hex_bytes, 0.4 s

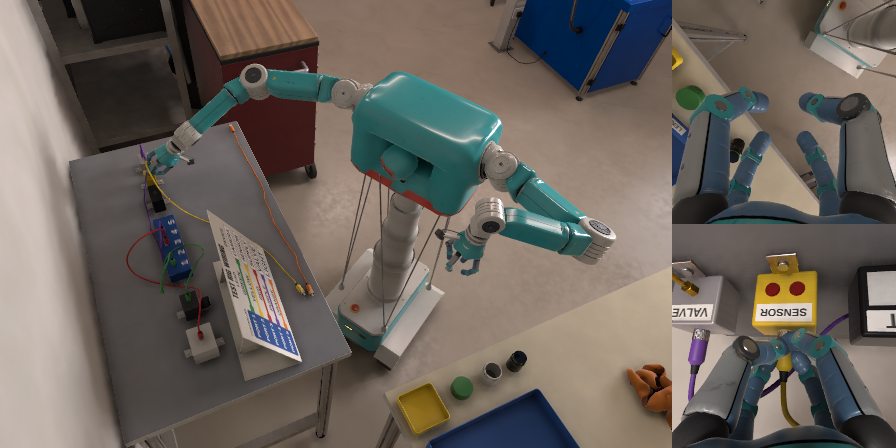R -572 1347 1279, -68 72 -12, -32 -44 -84, 3, tips 0 -1 120, 6 0 122, 0 16 122, -14 0 122. L 397 1148 786, -13 99 1, -61 -9 79, 39, tips 0 26 123, 26 0 123, 0 -26 123, -26 0 123. Base. Camera 1419, 5 78 62, 100 -6 0

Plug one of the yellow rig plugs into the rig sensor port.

7CD82B7C0800800800FFF800800800800800800800800800800800800800800800800800800B0A800800800800800800800800800800800800800800800
